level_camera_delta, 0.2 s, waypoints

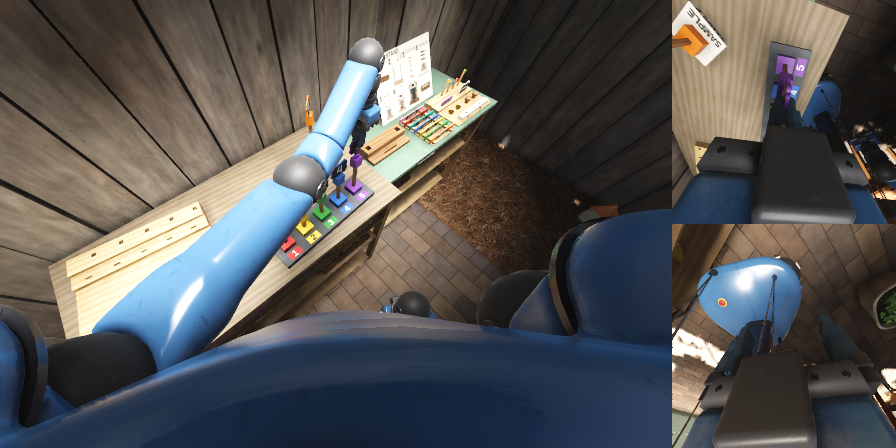R 185 794 82, 0 100 0, 99 0 14, 94. L 68 485 552, 0 100 0, 71 0 -71, 4. Base. Camera 1544, 0 88 48, 100 0 0

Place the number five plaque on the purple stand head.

R500500500 L501504499500500500496 B500500500
